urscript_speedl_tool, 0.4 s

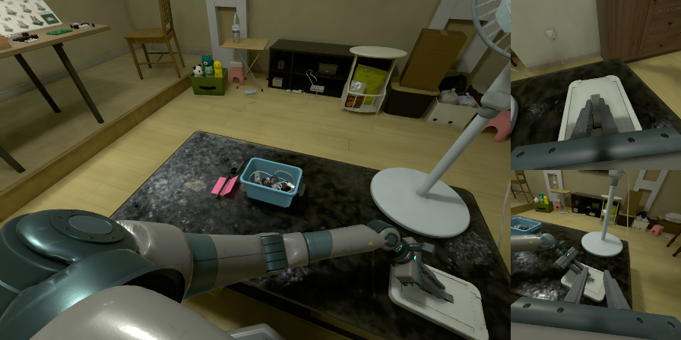R 554 469 56, 14 54 83, 98 1 -17, 36. L 547 706 207, 73 57 -39, -48 0 -88, 17. Base. Head 35 44. Camera 744, 0 70 72, 100 0 0

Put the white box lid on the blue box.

speedl(in_tool([0.000, 0.000, 0.000, 0.00, 0.00, 0.00]), a=5) # right
rq_move(183) # right
speedl(in_tool([0.114, -0.010, -0.134, 0.01, -0.01, 0.00]), a=5) # left
rq_move(255) # left
set_base([0.000, 0.000, 0.000])
set_head([0.00, 0.00])
